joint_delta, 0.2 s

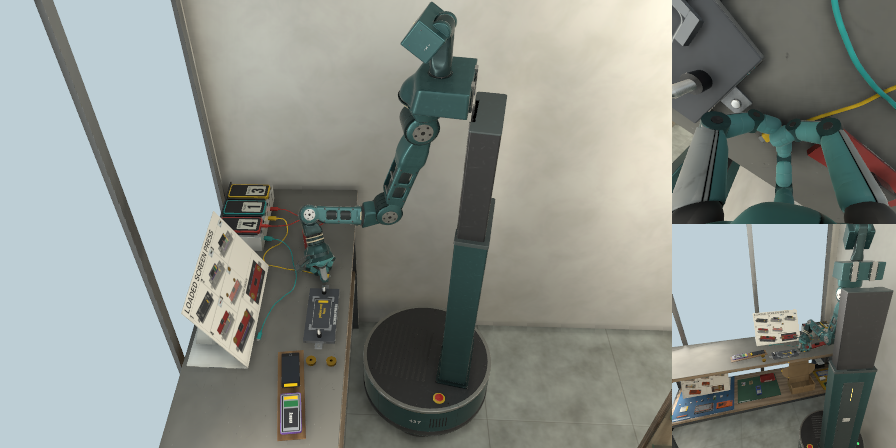R joints -21 10 90 42 -106 89, 364 186 -4, -5 0 -100, 53 -85 -3, 6, tips 0 -13 135, -7 -4 127, -12 7 135. Torso joints 772. Base. Camera -141 1567 1646, 22 -69 -69, -96 -26 -5

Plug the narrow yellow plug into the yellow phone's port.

R499500497499502499494t500511493i497498499m513492490 B500500500
